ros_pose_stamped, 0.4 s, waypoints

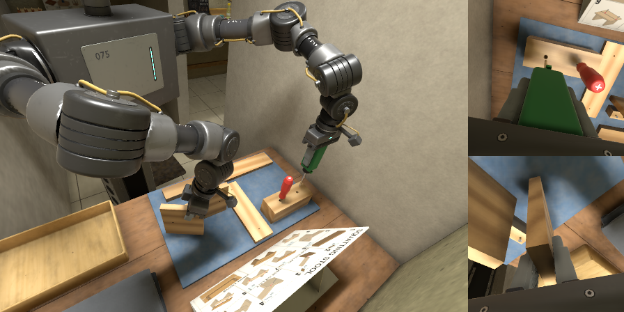R 432 -92 144, -28 -19 -94, 58 -81 0, 18. L 652 256 257, 1 0 -100, -39 -92 0, 42. Base. Camera 712 -336 723, -38 63 -68, 81 58 9
right_pose: {position: {x: 0.4318, y: -0.0920, z: 0.1441}, orientation: {x: 0.938, y: 0.302, z: -0.164, w: 0.051}}
right_gripper: {position: 0.0177}
left_pose: {position: {x: 0.6522, y: 0.2561, z: 0.2571}, orientation: {x: -0.980, y: 0.201, z: -0.003, w: 0.002}}
left_gripper: {position: 0.0418}
base: {forward: 0.0000, left: 0.0000, turn_left: 0.000}

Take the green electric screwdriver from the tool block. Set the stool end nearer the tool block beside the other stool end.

right_pose: {position: {x: 0.4312, y: -0.0924, z: 0.1408}, orientation: {x: 0.937, y: 0.302, z: -0.168, w: 0.051}}
right_gripper: {position: 0.0003}
left_pose: {position: {x: 0.6514, y: 0.2550, z: 0.2588}, orientation: {x: -0.980, y: 0.201, z: -0.003, w: 0.002}}
left_gripper: {position: 0.0322}
